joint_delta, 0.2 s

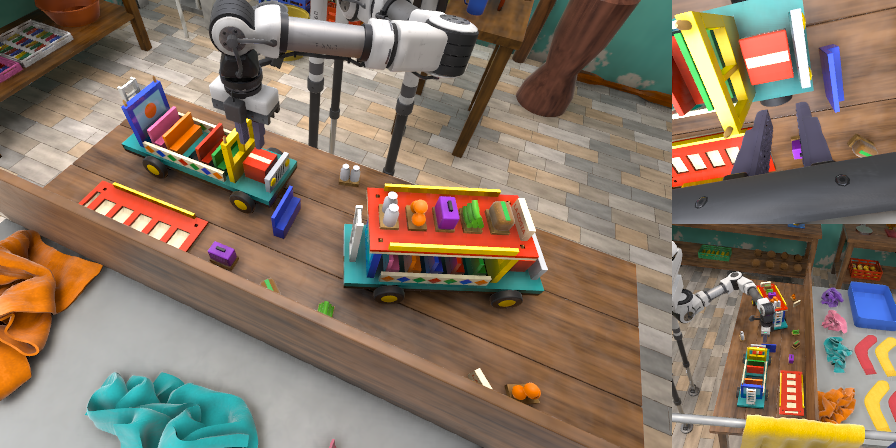R joints -43 100 79 108 77 97 118, 697 -94 201, -1 0 -100, 7 100 0, 24. Torso joints 625. Base. Camera 1186 201 721, -56 -12 -82, -30 95 6

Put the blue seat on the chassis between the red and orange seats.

R460469535505544477540500 B500500500
